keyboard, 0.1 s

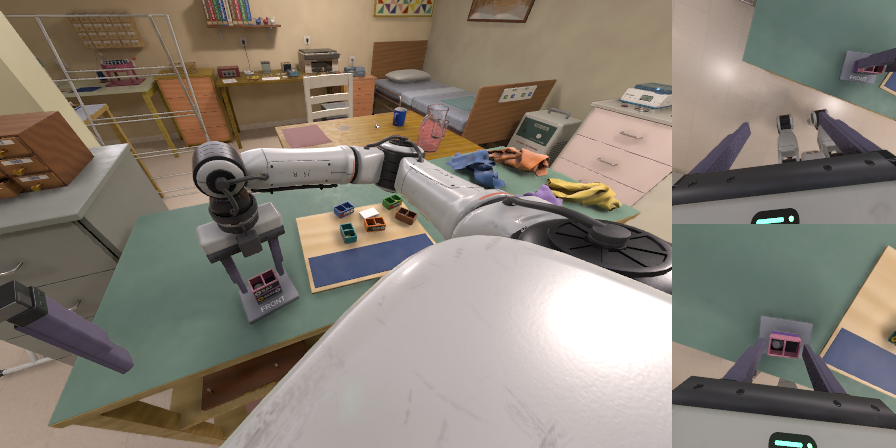R -160 414 274, 0 100 0, 84 0 54, 70. L -280 271 24, 0 100 0, 66 0 75, 128. Base. Head -48 43. Camera 496, 0 68 73, 100 0 0

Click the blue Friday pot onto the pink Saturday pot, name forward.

R> d3 r4 w5
